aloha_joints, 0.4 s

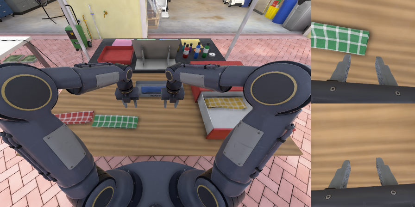R joints -24 29 0 97 -20 64 34, 444 -84 176, 0 0 -100, 1 -100 0, 48. L joints -26 25 -13 100 -16 62 23, 444 139 175, 0 -1 -100, 1 -100 1, 45. Torso joints 465. Base. Head 0 52. Camera 48 0 693, 62 0 -78, 0 -100 0
[-0.455, 0.436, -0.218, 1.739, -0.274, 1.080, 0.408, 0.41, -0.413, 0.502, -0.005, 1.694, -0.352, 1.111, 0.585, 0.43, 0.465, 0.000, 0.000, 0.000, -0.001, 0.900]

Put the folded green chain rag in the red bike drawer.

[-0.456, 0.436, -0.218, 1.739, -0.275, 1.080, 0.408, 0.41, -0.412, 0.502, -0.005, 1.695, -0.352, 1.111, 0.585, 0.43, 0.465, 0.000, 0.112, 0.001, -0.001, 0.900]
